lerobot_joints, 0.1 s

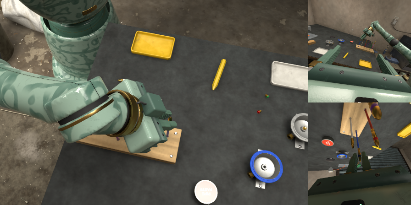R joints 120 23 -72 53 139 -101 -11, 734 -110 137, 16 57 -80, -97 26 -1, 14. L joints -47 72 101 141 141 -36 173, 455 259 241, 67 -74 -10, -74 -67 6, 110. Torso joints 102. Camera 861 -238 627, -32 24 -92, 60 80 0
{"right_j1.pos": 120.2, "right_j2.pos": 22.8, "right_j3.pos": -72.1, "right_j4.pos": 52.5, "right_j5.pos": 138.9, "right_j6.pos": -101.0, "right_j7.pos": -11.1, "right_grip.pos": 13, "left_j1.pos": -47.4, "left_j2.pos": 72.4, "left_j3.pos": 101.0, "left_j4.pos": 141.1, "left_j5.pos": 140.9, "left_j6.pos": -35.8, "left_j7.pos": 173.4, "left_grip.pos": 100, "t1.pos": 102.2}

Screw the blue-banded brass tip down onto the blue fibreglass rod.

{"right_j1.pos": 121.4, "right_j2.pos": 26.8, "right_j3.pos": -76.5, "right_j4.pos": 62.4, "right_j5.pos": 131.9, "right_j6.pos": -91.6, "right_j7.pos": 1.0, "right_grip.pos": 8, "left_j1.pos": -47.5, "left_j2.pos": 72.2, "left_j3.pos": 100.4, "left_j4.pos": 141.3, "left_j5.pos": 140.8, "left_j6.pos": -35.5, "left_j7.pos": 172.8, "left_grip.pos": 100, "t1.pos": 104.9}
